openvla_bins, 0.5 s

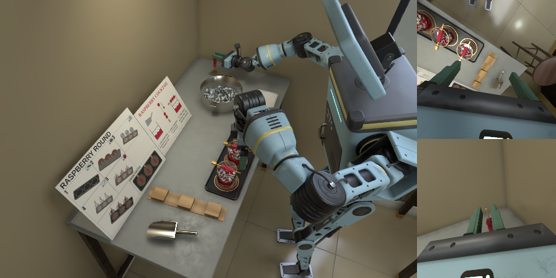R 42 -480 1781, -81 -37 46, 59 -59 56, 20. L 111 42 1026, -2 68 74, -7 73 -67, 110. Base. Camera 1970, 1 -68 -74

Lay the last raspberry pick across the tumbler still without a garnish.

127 127 129 128 128 128 0 128 128 128 128 128 128 254 128 128 128
